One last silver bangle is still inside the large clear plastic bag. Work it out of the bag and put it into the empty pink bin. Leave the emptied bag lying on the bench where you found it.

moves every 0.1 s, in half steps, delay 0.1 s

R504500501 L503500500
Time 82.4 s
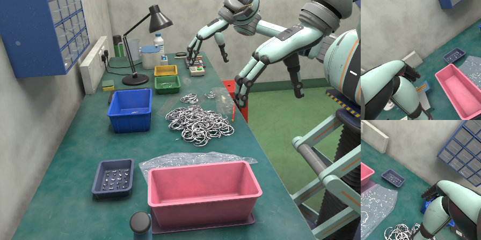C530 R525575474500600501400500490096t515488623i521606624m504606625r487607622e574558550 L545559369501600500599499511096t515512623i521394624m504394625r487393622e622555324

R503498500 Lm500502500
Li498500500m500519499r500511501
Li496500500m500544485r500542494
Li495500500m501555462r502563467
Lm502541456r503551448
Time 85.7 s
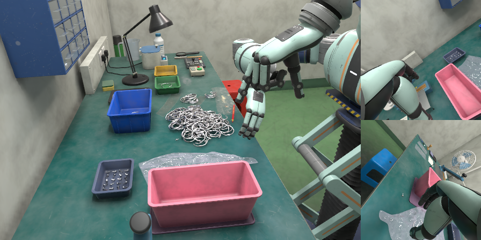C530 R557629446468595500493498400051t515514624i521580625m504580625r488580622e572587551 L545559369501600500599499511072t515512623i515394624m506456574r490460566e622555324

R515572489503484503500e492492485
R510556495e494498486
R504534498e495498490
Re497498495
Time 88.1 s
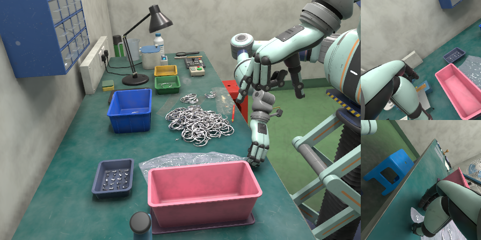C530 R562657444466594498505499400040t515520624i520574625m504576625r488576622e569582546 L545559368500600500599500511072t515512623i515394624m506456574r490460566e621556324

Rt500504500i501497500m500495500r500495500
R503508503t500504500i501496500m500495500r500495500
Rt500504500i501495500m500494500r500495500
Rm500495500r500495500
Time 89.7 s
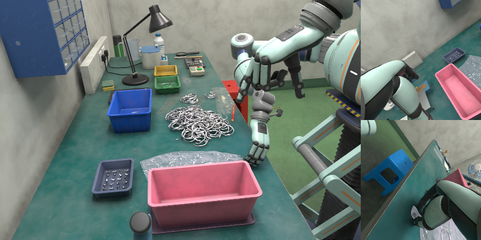C530 R562656444466594497505498400011t515535625i521569626m504553626r488553622e569582546 L545559368501600500599499511072t515512623i515394624m506456574r490460566e621556324

Rt500506499i500491499
Rt500502499i501491499m501497499
hold
Ri501490499
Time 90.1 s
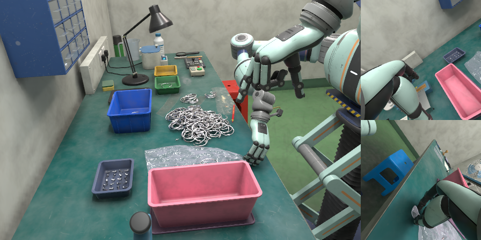C530 R562656444465594497505499400007t516536625i521566627m504551627r487548622e569582546 L545559369501600500599499511072t515512623i515394624m506456574r490460566e621556324

Ri500489498r500499500
Ri500488498
Ri500487498
hold
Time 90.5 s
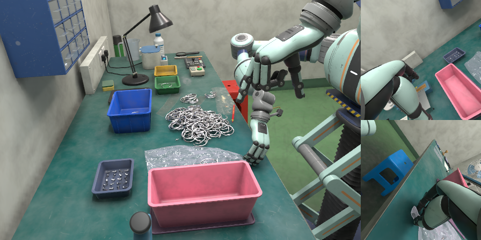C530 R562656444465594497505498400007t516535625i521564627m504550627r487548622e569582546 L545559369501600500599499511072t515512623i515394624m506456574r490460566e621556324

Ri500486498
Ri500485497
Ri500485496
Rt501518494i499483494m500494497
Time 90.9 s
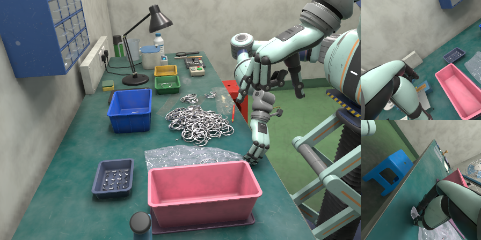C530 R562656444465594497505498400005t515535625i521560628m504550626r487547622e569582546 L545559368501600500599499511072t515512623i515394624m506456574r490460566e621556324

Rt504532487i498479491m501490495
Rt506543478i497476487m501488493
Ri498479489
hold
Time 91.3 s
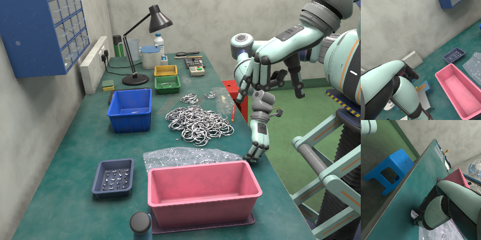C530 R562657444465594498505499400000t515536625i520549625m506549626r487547622e569582546 L545559369501600500599499511072t515512623i515394624m506456574r490460566e621556324

hold
Rt505538480
hold
hold
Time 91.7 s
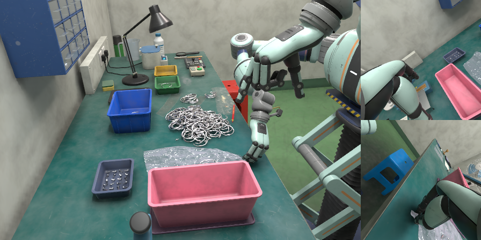C530 R561657444465594498505499400000t515538625i521550625m504549626r487547622e569582546 L545559369501600500599499511072t515512623i515394624m506456574r490460566e621556324

hold
R506506503 L501500501t500498500i500501500
R506496503 L497508503t500495501i500505501
R506480503 L492518506500502500500t500492501i500507501
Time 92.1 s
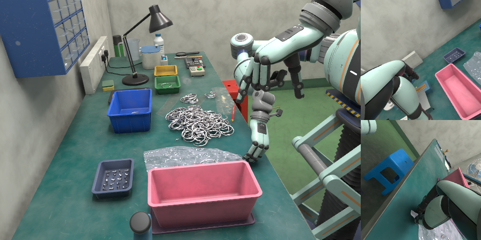C530 R561656444465594498505500400000t515538625i521550625m504549626r487547622e569582546 L545560369500600500599500511070t515511623i515396624m506456574r490460566e621556324

R504450501500502500500 L484536509500506500500t500491501i500509501
R503424500500506500500t504532485i498483492m501489494 L478552513500510500500t500490501i500510501
R506408500500506500500t502524490i498488494m501491495 L470570516500512500500t500491498i500510496
R504402498500506500500t502519493i499490496m501493497 L464580519501512501500t500490492i500511490e478532504
